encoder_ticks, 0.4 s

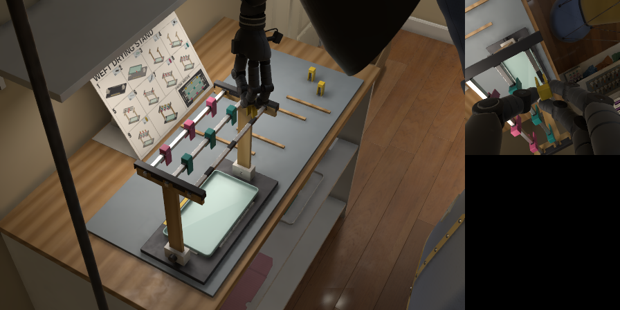R joints 139 37 -116 109 -67 47 23, 666 -119 386, -9 26 -96, -80 56 23, 4, tips 0 -15 176, 15 18 178, -15 5 176. Torso joints 628. Base. Camera 247 909 1318, 29 -64 -71, -91 -41 0
3631,2465,724,3285,1285,2587,2306,4,0,-15,176,15,18,178,-15,5,176,628,0,0,2048

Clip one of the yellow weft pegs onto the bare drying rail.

3626,2463,725,3284,1290,2591,2293,0,0,-7,173,15,5,173,-15,3,175,628,0,0,2048
